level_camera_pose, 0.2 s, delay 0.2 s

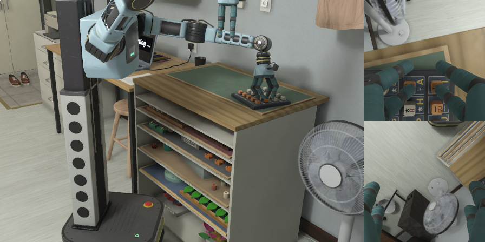R 147 239 1325, 0 100 0, 13 0 99, 112, tips 19 -66 131, 19 66 131, -19 66 131, -19 -66 131. L 360 572 1644, 7 94 -34, -91 -8 -40, 28, tips 19 22 131, 19 -22 131, -19 -20 131, -19 22 131. Base. Camera 636, 0 39 92, 100 -1 0
R537560581500600500513500599112t500500500i500500500m500500500r500500500 L590643661507594466409492460028t500500500i500500500m500500500r500500500 B500500500

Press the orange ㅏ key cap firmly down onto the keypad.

L590647661507594466409492460028m500497501
